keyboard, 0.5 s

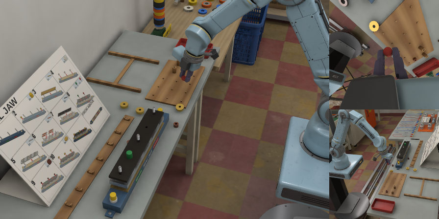R 74 878 1173, -20 98 7, -66 -19 73, 16. Base. Camera 1003, 0 66 75, 100 0 0

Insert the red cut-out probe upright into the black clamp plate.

> a40 r16 s69 k10 e12 j9 x8
